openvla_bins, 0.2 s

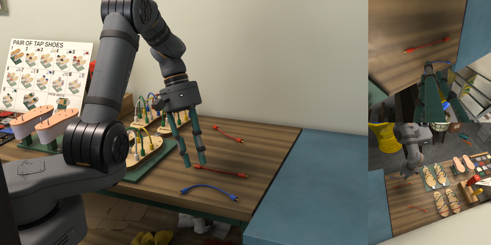R 34 96 1154, 25 97 -1, 97 -25 2, 36. Base. Camera 598, -6 -92 -39

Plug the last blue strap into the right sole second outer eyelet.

150 141 108 95 143 103 73 128 128 128
